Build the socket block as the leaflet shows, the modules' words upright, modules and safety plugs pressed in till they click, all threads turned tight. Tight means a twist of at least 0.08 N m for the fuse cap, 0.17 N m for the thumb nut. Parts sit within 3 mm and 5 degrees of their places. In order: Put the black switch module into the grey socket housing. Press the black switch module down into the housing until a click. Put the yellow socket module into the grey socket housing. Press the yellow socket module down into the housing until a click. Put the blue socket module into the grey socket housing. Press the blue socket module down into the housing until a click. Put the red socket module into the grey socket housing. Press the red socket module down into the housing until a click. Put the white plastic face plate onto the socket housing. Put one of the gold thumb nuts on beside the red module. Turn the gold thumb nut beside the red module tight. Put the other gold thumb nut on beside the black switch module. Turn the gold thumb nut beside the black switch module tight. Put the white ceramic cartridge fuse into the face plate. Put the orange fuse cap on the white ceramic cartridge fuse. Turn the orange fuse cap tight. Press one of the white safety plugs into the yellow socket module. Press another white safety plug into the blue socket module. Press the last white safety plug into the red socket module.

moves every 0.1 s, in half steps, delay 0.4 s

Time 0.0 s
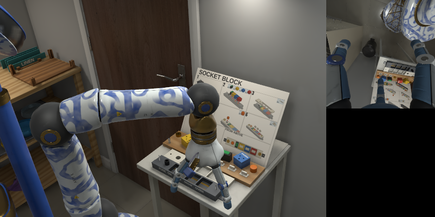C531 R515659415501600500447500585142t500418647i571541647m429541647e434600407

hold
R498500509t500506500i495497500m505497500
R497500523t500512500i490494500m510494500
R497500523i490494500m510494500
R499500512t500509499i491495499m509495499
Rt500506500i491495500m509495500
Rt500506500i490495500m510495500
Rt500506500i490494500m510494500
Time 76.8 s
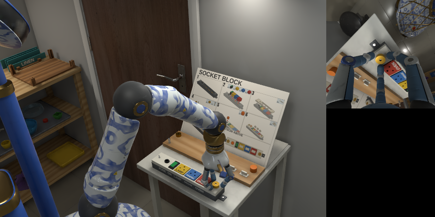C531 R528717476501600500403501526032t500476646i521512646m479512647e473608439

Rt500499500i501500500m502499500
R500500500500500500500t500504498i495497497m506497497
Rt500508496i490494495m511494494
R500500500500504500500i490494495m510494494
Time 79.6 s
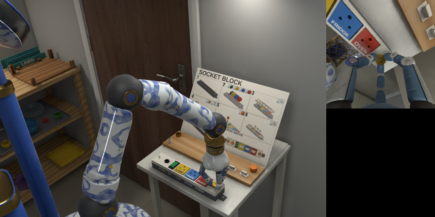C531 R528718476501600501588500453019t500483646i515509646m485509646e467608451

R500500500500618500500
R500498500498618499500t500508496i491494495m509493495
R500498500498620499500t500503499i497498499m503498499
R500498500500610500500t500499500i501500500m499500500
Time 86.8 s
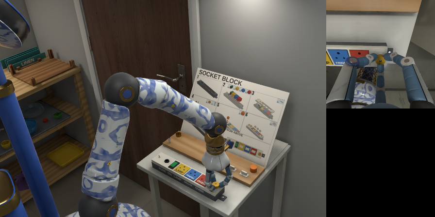C531 R528718476500600500532500405018t500483646i515508646m485508646e464609456

R500500500500572500500t500499500i501501500m499500500
Rt500498500i501501500m498500500
Rt500498500i501502500m498500500
Rt500495500i504503500m495502500
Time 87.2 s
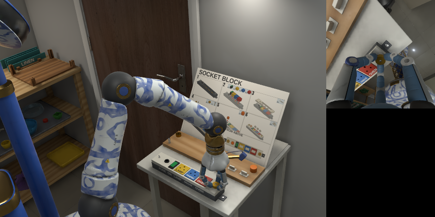C531 R528718476500600500449500414019t500482646i515508646m485509647e462611461

R500500500i505504500m494503500
Rt500496500m494503500
R500498500500494500500i502502500m497502500
R500496500500470500500m499500500
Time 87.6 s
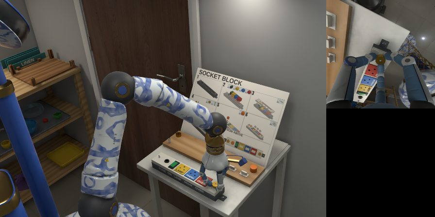C531 R528718476500600500425500434024t500480647i517509647m483510647e461612464

R500494500500442500500m501499500
R501494498500412500500
R500498500500392500500i500499500
R500500500500384500500
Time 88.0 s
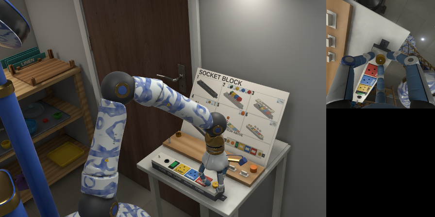C531 R528718476500600500426500433034t500475647i522513647m478513647e461611463

R500500500500382500500
R500498500502382501500
R500500500502382501500
R500500500500380500500
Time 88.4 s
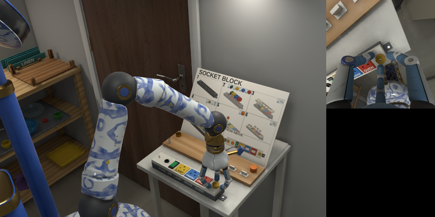C531 R528717476500600500485500401033t500475647i522512647m479512647e462610459

R500500500500382500500
R500498500502382501500
R500500500502382501500
R500500497500380500500
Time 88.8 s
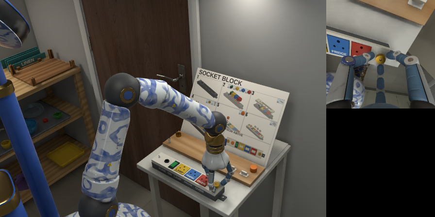C531 R528717476500600500565500424033t500475647i522512647m479512647e465609454

R498500499500382500500
R500498500500382500500
R500500500500380500500
R500500500500382500500
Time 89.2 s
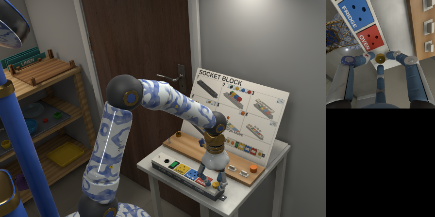C531 R528717476501600500599499490033t500475647i522512647m479512647e467608450

R500500500502382501500
R500500500500382500500
R500500500500382500500
R500500500500382500500e505500494
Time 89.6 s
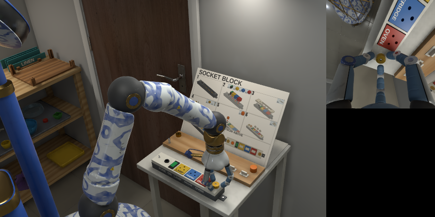C531 R528717476501600500564499576033t500475647i522512647m479512647e469607446

R500500500500382500500
R500500500500382500500
R500500500500382500500
R500500500500382500500
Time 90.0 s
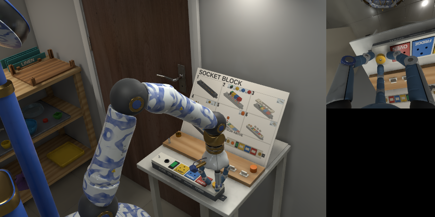C531 R528717476501600500495500600033t500475647i522512647m479512647e470607443

R500502500500380500500t500503500i497499500m503499500
R500504500500380500500t500505500i496498500m504498500
R500504500500392500500t500505500i496498500m504498500
R500502500500434500500t500505500i496498500m504497500
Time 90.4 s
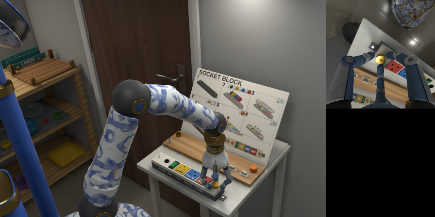C531 R528717476501600500415501553033t500475647i522512647m479512647e472608441

Rt500505500i496498500m504497500
Rt500505500i496498500m504498500
Rt500500499i495498500m501500500
R498502499500506500500t500504498i496498498m505497498
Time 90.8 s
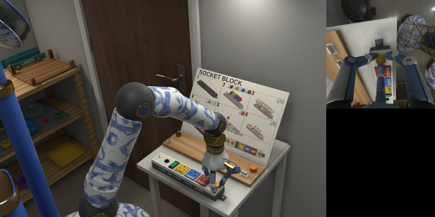C531 R528718476501600500402501482026t500479647i519510647m482511647e474608438

R498502499500530500500t500508496i491495495m510494495
R500502500500558500500t500513495i487493492m515492492
R500500500500588500500t500511496i489495494m512493494
R500500500500608500500t500509496i490496495m509493495
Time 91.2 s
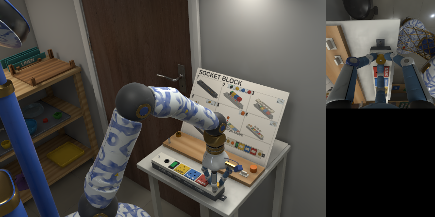C531 R528718476501600500404501473021t500481647i516509647m483509647e475608437

R500500500500618500500t500509496i488496494m510491494
R500500500500618500500t500510495i486495493m512490493
R500500500500618500500t500511495
R500500500500620500500
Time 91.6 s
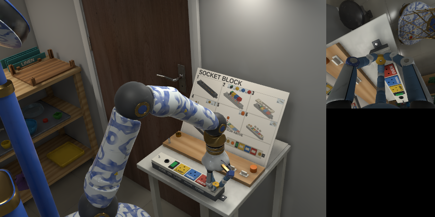C531 R528718476501600500402501521019t500483647i516507646m485510647e474608439

R500500500499618502500m512490493
R500500500499618502500
R500500500500618500500
R500500500500620500500
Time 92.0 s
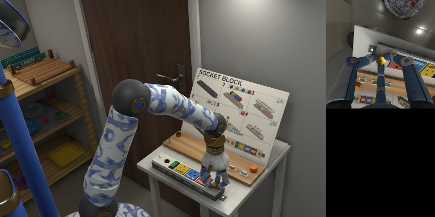C531 R528718476501600500443500582018t500483646i516508646m485509646e472608442

R500500500500620500500
R502500501500618500500
R502500501500618500500i485495493m511489493
R502500501500618500500
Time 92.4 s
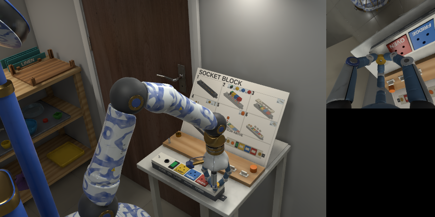C531 R528718476501600500525500597018t500483646i516508646m485509646e470608445

R500500500500620500500
R501500498500620500500
R501500498500620500500
R501500498498618499500e486504524
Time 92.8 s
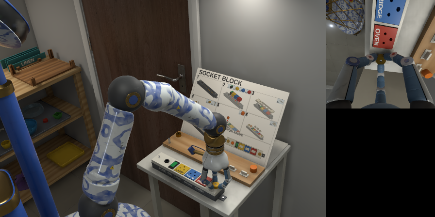C531 R528718476500600500590499544018t500483646i515508646m485509646e468608448

R501500498498618499500
R501500498500618500500
R501500498500618500500
R501500498498618499500
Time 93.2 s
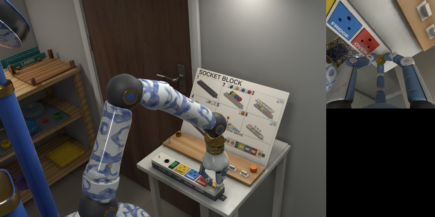C531 R528718476500600500587500451018t500483647i515508646m485508646e467608452

R500500500498618499500
R498500499500620500500t500508496i490497495m509493495
R498500499500620500500t500502499i497499499m503498499
R500500500498608499500t500499500i501500500m499500500
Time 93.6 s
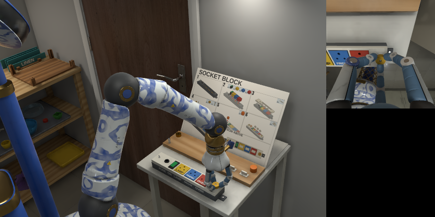C531 R528718476500600500520500402018t500482647i515508646m485508646e464609457

R500500500498566499500t500499500i501501500m499500500
Rt500498500i501502500m498500500
Rt500497500i501502500m497500500
Rt500495500i504504500m494502500
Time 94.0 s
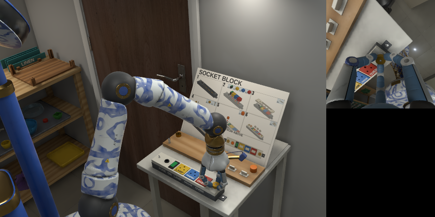C531 R528718476500600501439501421020t500482647i516508646m485509647e462611462

Ri505504500m494503500
Rm495503500
R500498500500490500500t500498500i502501500m496503500
R500494500500466500500t500498500
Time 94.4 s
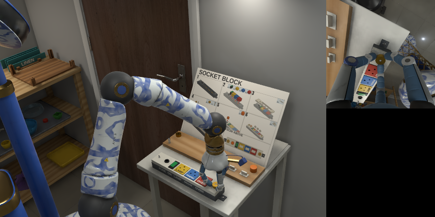C531 R528718476501600500425501434023t500480647i517509647m483510647e460612464

R500494500500436500500t500499500m500501500
R500496500500410500500m502499500
R500498500499394502500t500501500
R500498500499386502500
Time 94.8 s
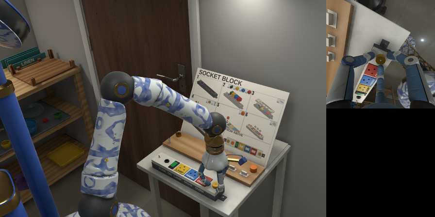C531 R528718476501600500429501430034t500475647i522512647m477513646e460611464

R500500500502386501500
R500500500502386501500
R501500498500386500500
R500500500500386500500
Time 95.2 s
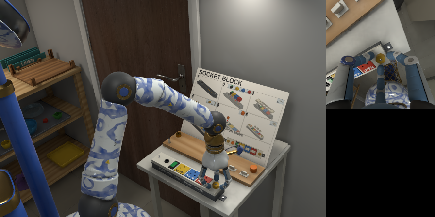C531 R528717476501600500488500401034t500475647i522512647m478513646e462610459

R500498500502386501500
R500498500502386501500
R500500500500386500500
R500500500500386500500
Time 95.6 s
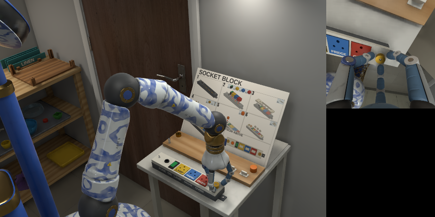C531 R528717476501600500565499424033t500476647i522512647m479512646e465609454

R500500500500386500500
R500500500500386500500
R500500500500386500500
R500500500502386501500e506500492
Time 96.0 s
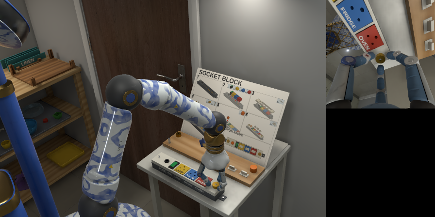C531 R528717476501600500600499497033t500476647i522512647m479512646e467608450

R500500500502386501500
R500500500500386500500
R501498498500386500500
R500498500500386500500
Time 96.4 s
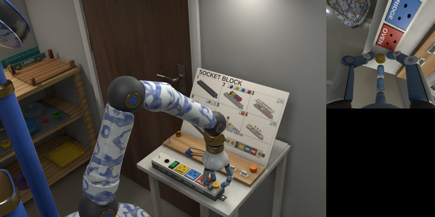C531 R528717476501600500577499564033t500476647i522512647m479512646e468608447

R500500500500386500500
R498500499500386500500
R500500500500386500500
R500502500500386500500
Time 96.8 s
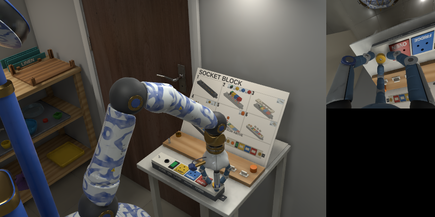C531 R528717476500600500494500600033t500476647i522512647m479512646e470608445

R500502500500386500500t500505500i496498500m503498500
R500504500500386500500m504498500
R500504500500402500500t500505500i496498500m504498500
R500502500500444500500t500505500i496498500m504498500
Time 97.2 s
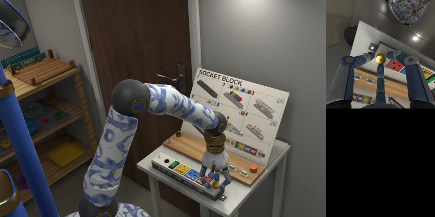C531 R528717476500600500422500563033t500476647i522512647m479512646e472608442

Rt500505500i496498500m504498500
Rt500501500i496498500m504497500
Rt500502500i499499500m501499500
Rt500507497i493496496m507496496
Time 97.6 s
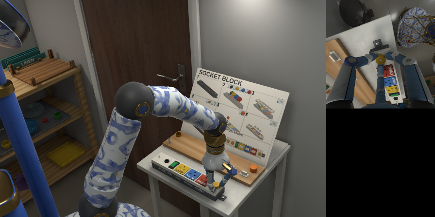C531 R528718476501600499400501494025t500481647i518510647m482511646e474608439

Rt500513494i486492492m514492492
Rt500517491i481489488m519489488
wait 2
R497500500502526501500i482491490
R497500500500556500500
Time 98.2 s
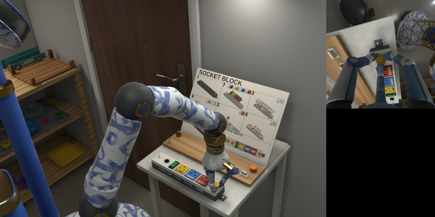C531 R529718476501600499400501492019t500483647i515509646m484509646e474608438

R498500499500584500500
R500500500500602500500
R500500500500610500500
R499498502500610500500i481492490m516488490
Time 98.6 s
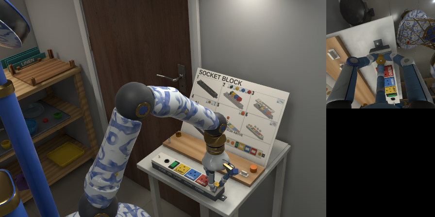C531 R529718476501600500400501499018t500484646i515507646m485509646e474608439

R499498502500608500500
R499500502500610500500
R499500502500610500500
R500498500500610500500
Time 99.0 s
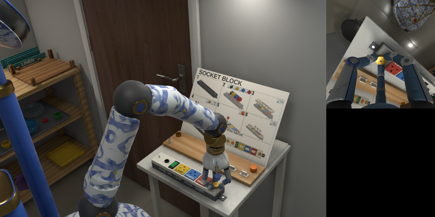C531 R529718476501600500416501554018t500484646i515507646m486510646e473608441

R502498501500610500500
R502500501500610500500t500515493i481493490m516487490
R502500501500610500500
R502498501500610500500
